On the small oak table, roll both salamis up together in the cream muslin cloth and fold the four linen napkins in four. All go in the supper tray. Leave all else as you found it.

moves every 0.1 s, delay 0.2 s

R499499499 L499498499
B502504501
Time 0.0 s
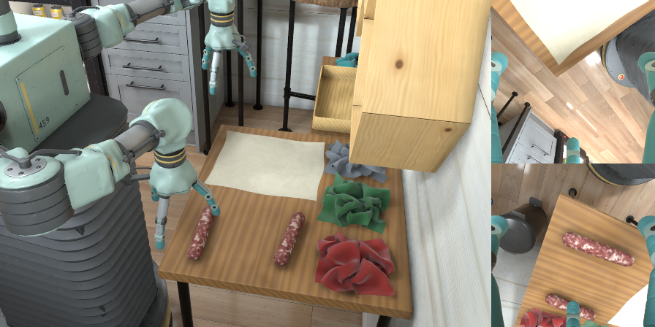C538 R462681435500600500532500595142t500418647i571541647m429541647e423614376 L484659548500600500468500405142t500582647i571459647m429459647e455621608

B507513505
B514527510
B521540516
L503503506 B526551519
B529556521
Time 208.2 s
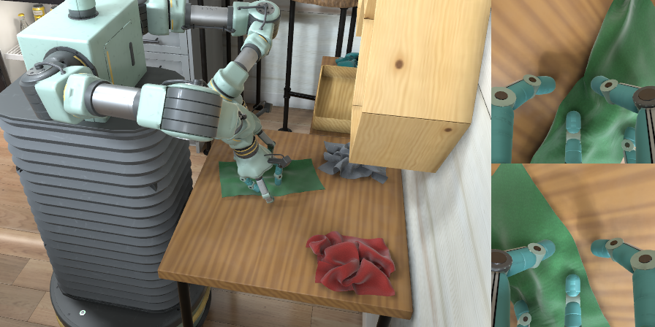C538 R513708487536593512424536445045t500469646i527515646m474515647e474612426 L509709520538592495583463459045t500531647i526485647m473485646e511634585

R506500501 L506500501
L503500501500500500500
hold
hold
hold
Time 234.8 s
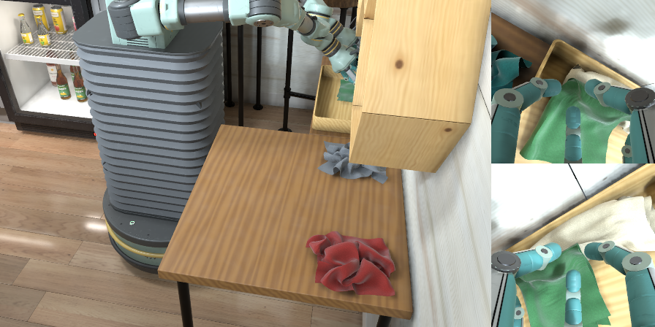C538 R596691600574566487434567464031t500476647i520512647m480512646e509616564 L603691632573566481545433440031t500524647i520488647m480488647e530634704

R473496502501500505500m498501500 L475494510501500505500
R472495502501500505500t500497500i503502500m497501500 L473493510501500505500t500503500i503499500m497498500
R470496502501500506500 L472494511502500505500i502499500m498499500
R472497501501500506500 L473497510502500506500e497490509
R480499501 L481499507
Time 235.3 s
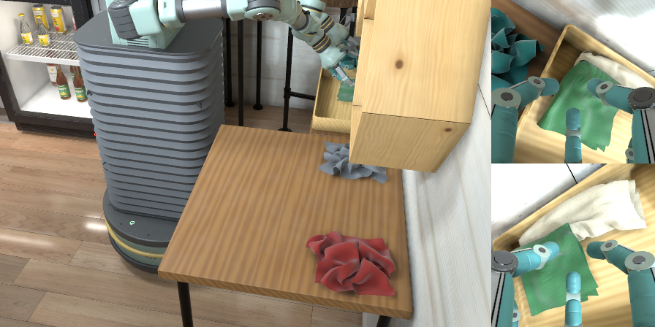C538 R588690601571570488431564465036t500474647i522513647m478513647e508610561 L596690635569570481548436440036t500526647i522487647m478487647e528631710

R489499500
hold
hold
hold
hold
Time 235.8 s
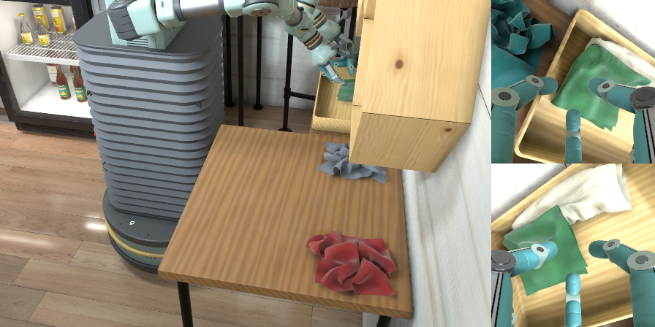C538 R579690602566574489427560466040t500472647i524514647m476514647e507607559 L588690639565574483552440439040t500528647i524486647m476486647e527628713

R503499502500500501500 L498497504t500501500i501500500m499499500
R507500505 L497496509501500501500i501499500
R512502508500500502500 L495494515502500502500
R515504510499500502500 L494494519t500502500i502499500m498499500
R517505511499501502500 L494493521502499502500
R518506512499501503500 L495493523502499502500
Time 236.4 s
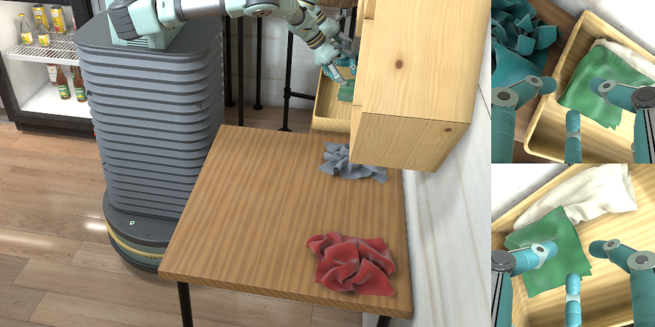C538 R582690603565575489426558466040t500472647i524514647m476514647e507608561 L587689642564575484552442438042t500529647i525485647m475485647e526627715

R518507513 L495492524502499503500
R517507513500500503500 L496493526502499503500
R515508512500500503500 L497493527502500503500
R513508511500500503500e503526519 L498494527502500503500
R511509510500500503500e501526517 L500494527501500503500
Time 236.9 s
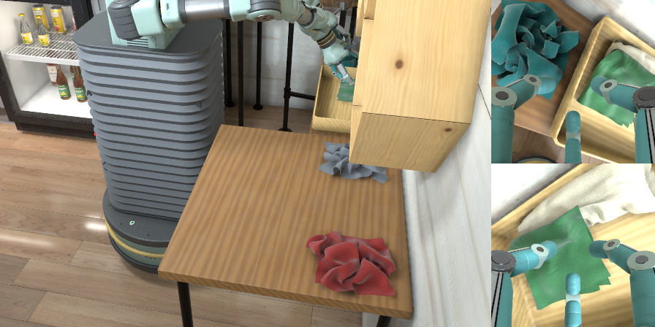C538 R589693608562577487424555466040t500472647i524514647m476514647e509615570 L585687651562577486555445437045t500530647i526485647m474485647e523625722

R509510509 L500495526
R507510507501500502500 L501495525500500502500
R506510507501500502500 L501496524501500502500
R505509506501500502500 L501496523501500502500
R503509505 L501497521501500502500
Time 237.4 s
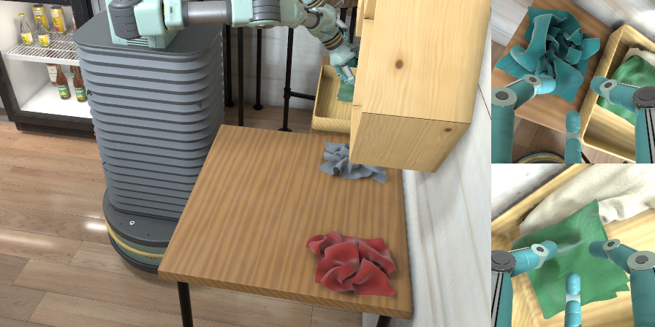C538 R595698612558580487422552466040t500472647i524514647m476514647e510623577 L586686663558580487557448436045t500530647i527485647m474485647e518623730

R502508504500500501500 L501497518
R501506503500500501500 L501497515500500502500
R500504501 L501497509
hold
R498499499
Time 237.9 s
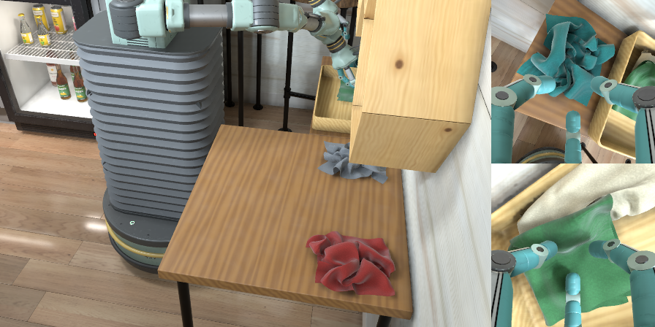C538 R597702615556582488420550466040t500472647i524514647m476514647e510629582 L587685671556582488558450436045t500530647i527485647m474485647e514623735

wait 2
R498499499
R498501499
R498502499
R498503499
R498503499
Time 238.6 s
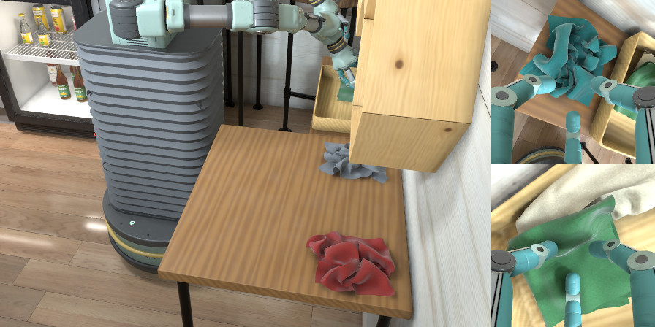C538 R597703615556582488420550466040t500472647i524514647m476514647e510630582 L587685672556582488559450436045t500531647i527485647m474485647e514623736

R498503499
R498503499
R497503499
R497503499
R498503499
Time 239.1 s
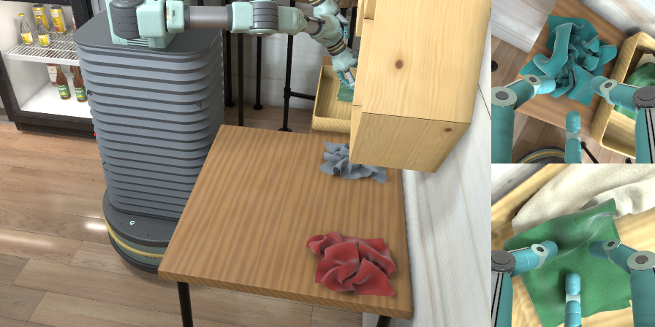C538 R597705615556582488420550466040t500472647i524514647m476514647e510632583 L587685672556582488559450436045t500531647i527485647m474485647e514623736

R498503499
hold
R498498499
Rm499502501
hold
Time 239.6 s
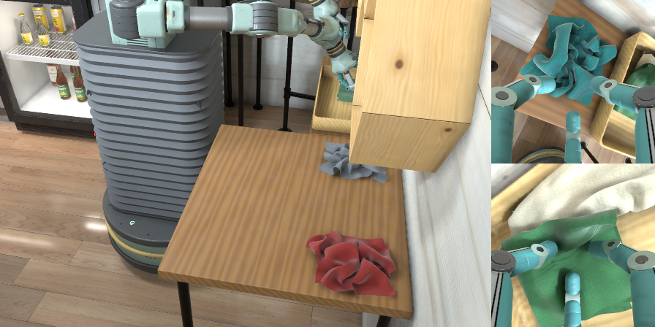C538 R597706615556582488420550466039t500472647i524514647m477512646e509633583 L587685672556582488559450436045t500531647i527485647m474485647e514623735

Rm499502501
Rm499502501
hold
R498499499m499502501
R496499500500500501500
R493499501501500502500
R491500502501500504500
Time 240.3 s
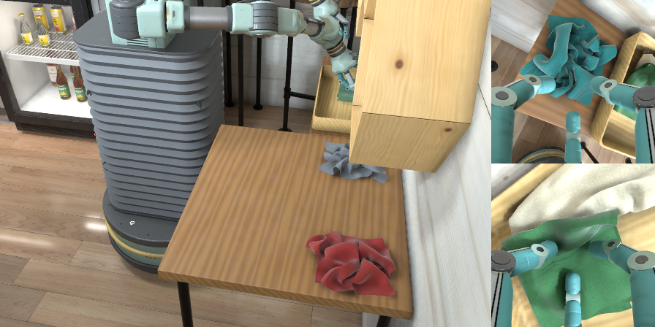C538 R597706615556582488420550466040t500472647i524514647m476513647e509633583 L587685672556582488559450436045t500531647i527485647m474485647e514623735

R489500502501500505500m498503501
R489500502501500506500
R489499502501500506500
R490499501501499506500m497504501
R490500501502500507500m496504501
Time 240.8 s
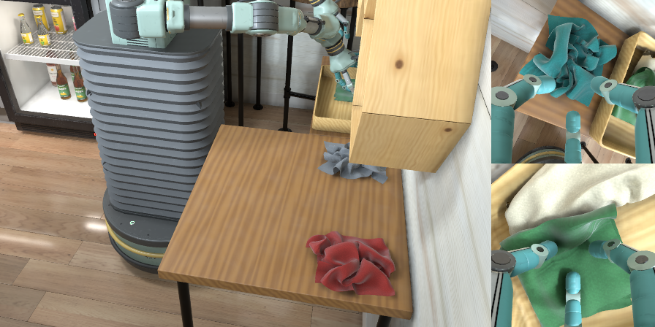C538 R594706616551585489417545467039t500472647i524514647m477513647e509632583 L587685672556582488559450436045t500531647i527485647m474485647e514623735

R490500500502500507500m496504500
R490500500502500508500
R490500500501500508500m496503501
R490500501501500508500m496503501
R490500501501500508500
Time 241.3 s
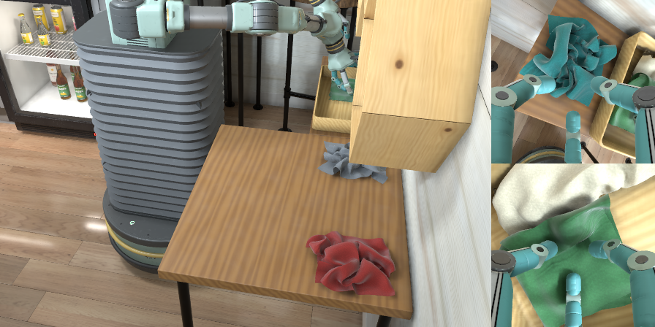C538 R590707617542590491413538468040t500472647i524514647m476514646e509632583 L587685672556582488559450436045t500531647i527485647m474485647e514623735

R489500501502500508500
R490500500502500508500m497503502
R490501500502500509500
R491501500501500507500
hold
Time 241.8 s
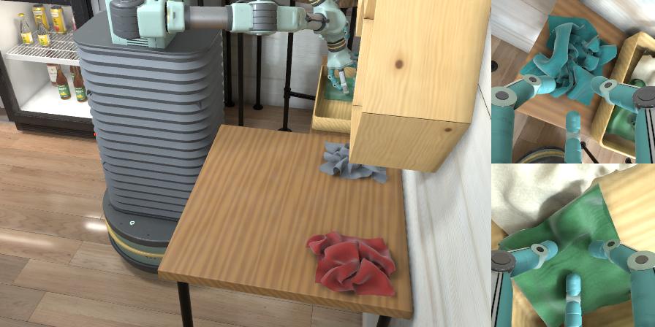C538 R587707617532595493409528469041t500472647i524514647m475514646e509633586 L587685672556582488559450436045t500531647i527485647m474485647e514623735

hold
hold
hold
R497496499500500499500
R497492498500500498500m496504502
R497488498499500497500
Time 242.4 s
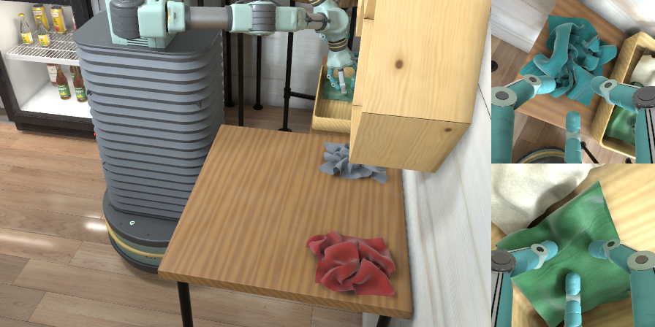C538 R586707618527596494408524469040t500472647i524514647m476513646e509634588 L587685672556582488559450436045t500531647i527485647m474485647e514623735

R497485497499500495500
R496482497499500494500m501498499
R496480496499500493500m503497499
R493478495499500492500
R490478494498500491500
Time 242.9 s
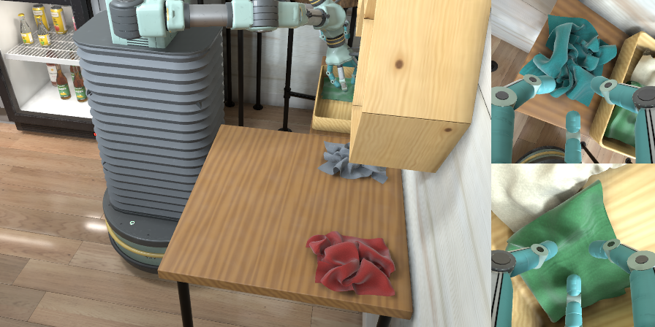C538 R585703617532595493409528468043t500472647i524514647m473516648e510629583 L587685672556582488559450436045t500531647i527485647m474485647e514623735

R485477493498500490500
R482478492498500489500
R479479491498500488500
R477480491498500488500
R477482491498500489500
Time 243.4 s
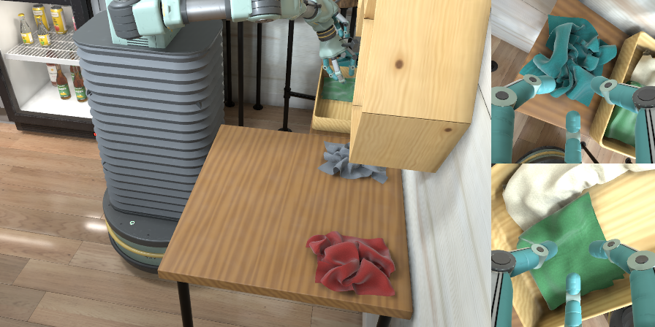C538 R581694615544589490414539467041t500472647i524514647m476514647e510618573 L587685672556582488559450436045t500531647i527485647m474485647e514623736

R480484492498500491500
R486490494
hold
R497497499500500499500
hold
